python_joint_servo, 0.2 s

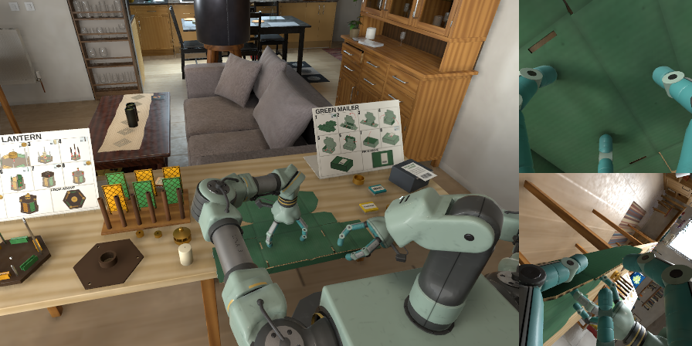R joints 68 61 -79 121 -75 51 116, 398 -101 875, -2 84 -54, -1 54 84, 45, tips 0 -31 147, 26 15 147, -26 15 147. L joints 97 15 -108 82 -111 87 43, 564 47 820, 9 0 -100, 100 3 9, 112, tips 0 63 146, 56 -32 146, -56 -32 147. Torso joints 260. Base. Camera -199 310 1605, 81 -19 -56, -22 -98 1
right.servo_j([1.195, 1.063, -1.371, 2.107, -1.313, 0.890, 2.016])
right.gripper.move(0.045)
right.move_thumb(0.000, -0.031, 0.147)
right.move_index(0.026, 0.015, 0.147)
right.move_middle(-0.026, 0.015, 0.147)
left.servo_j([1.701, 0.253, -1.884, 1.431, -1.932, 1.514, 0.748])
left.gripper.move(0.112)
left.move_thumb(0.000, 0.063, 0.146)
left.move_index(0.056, -0.032, 0.146)
left.move_middle(-0.056, -0.032, 0.147)
torso.move(0.260)
base.move(0.000, 0.000, 0.000)

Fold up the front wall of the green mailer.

right.servo_j([1.223, 1.089, -1.358, 1.988, -1.262, 1.051, 1.839])
right.move_index(0.027, 0.015, 0.146)
left.servo_j([1.691, 0.248, -1.901, 1.442, -1.957, 1.504, 0.769])
left.gripper.move(0.097)
left.move_index(0.052, -0.032, 0.147)
left.move_middle(-0.047, -0.033, 0.148)
